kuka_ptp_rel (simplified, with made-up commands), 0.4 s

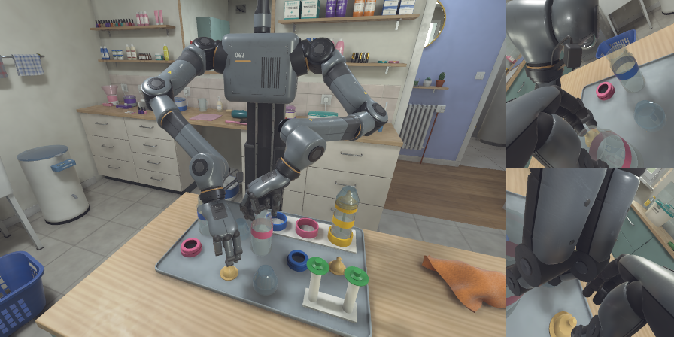R joints 62 29 -91 75 41 -32 51, 633 26 90, 0 0 -100, 82 57 0, 40, tips 17 18 124, 26 75 125, 6 75 125, -13 40 67. L joints 29 43 -40 104 67 -62 -26, 543 95 157, 0 1 -100, -34 94 1, 44, tips 17 -14 124, 26 -74 125, 6 -75 124, -13 -40 59. Torso joints 833. Camera 1073 185 550, -88 -19 -44, -21 98 0

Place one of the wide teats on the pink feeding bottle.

R: PTP_REL {A1 0.10, A2 -0.11, A3 -0.07, A4 -0.35, A5 0.43, A6 0.22, A7 -0.31}
R: GRIP(39.5)
L: PTP_REL {A1 -10.68, A2 12.07, A3 8.27, A4 14.00, A5 5.40, A6 -0.55, A7 -0.61}
L: GRIP(29.1)
L: SET_ring({ring_x 0.0, ring_y -1.0, ring_z -1.4})
